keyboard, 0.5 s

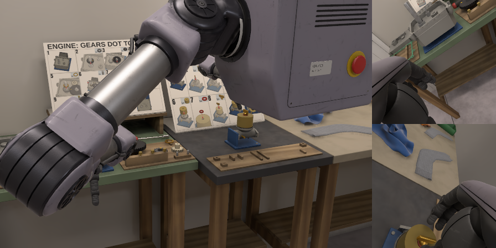R 229 453 1541, 0 100 1, 98 0 19, 31, tips 15 24 124, 22 69 125, 5 70 125, -11 40 66, -27 38 59. L -221 479 916, 0 100 0, 50 0 -87, 96, tips 15 12 123, 26 -105 124, 5 -106 125, -16 -106 122, -40 -102 103. Base. Camera 597, 1 32 95, 100 -2 0

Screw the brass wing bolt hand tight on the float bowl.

R> a14 r40 s6 q16 z29 thumb 0 -13 0 index 1 12 0 middle 0 12 0
